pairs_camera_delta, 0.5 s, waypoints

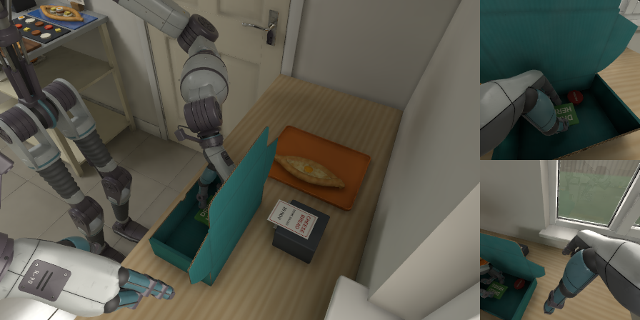R -167 167 467, 16 30 94, 88 38 -28, 83, tips 21 -14 152, 22 125 154, 8 54 93. L -72 130 844, -33 87 37, -88 -42 22, 22, tips 22 -28 154, 22 -86 155, 9 -54 85. Base. Camera 783, 3 -68 -74

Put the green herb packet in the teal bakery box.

R: position x=+0 y=+0 z=+0 grip=-1 thumb thumb_x=+0 thumb_y=+0 thumb_z=+0 index index_x=+0 index_y=+4 index_z=-2 middle middle_x=+0 middle_y=+0 middle_z=+1 | L: position x=-2 y=+26 z=+30 rotation rx=+1.4 ry=-1.9 rz=+1.8 grip=-15 thumb thumb_x=+0 thumb_y=-3 thumb_z=-1 index index_x=+0 index_y=+2 index_z=+0 middle middle_x=+0 middle_y=+0 middle_z=+1 | base forward=+0 left=+0 turn_left=+0.0
